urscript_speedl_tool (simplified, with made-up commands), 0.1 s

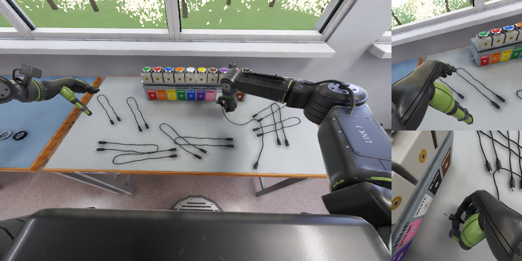R 138 510 511, -46 83 32, 87 49 -2, 1, tips 19 34 106, 19 55 108, 7 45 62, -10 43 56, -22 42 51. L -401 353 381, 41 90 14, 16 8 -98, 96, tips 15 12 123, 21 -106 124, 4 -106 125, -13 -107 122, -28 -104 102. Base. Head 1 56. Camera 553, 0 83 56, 100 0 0

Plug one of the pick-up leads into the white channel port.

right: speedl(in_tool([0.003, 0.010, 0.013, 0.00, 0.00, 0.00]), a=5)
right: rq_move(255)
right: set_thumb([0.000, -0.020, 0.010])
right: set_index([-0.010, 0.020, 0.010])
right: set_middle([0.000, 0.000, 0.000])
right: set_ring([0.000, 0.000, 0.000])
right: set_little([0.000, 0.000, 0.000])
left: speedl(in_tool([0.000, 0.000, 0.000, 0.00, 0.00, 0.00]), a=5)
left: rq_move(0)
left: set_thumb([0.000, 0.000, 0.000])
left: set_index([0.000, 0.000, 0.000])
left: set_middle([0.000, 0.000, 0.000])
left: set_ring([0.000, 0.000, 0.000])
left: set_little([0.000, 0.000, 0.000])
set_base([0.000, 0.000, 0.00])
set_head([0.00, 0.00])
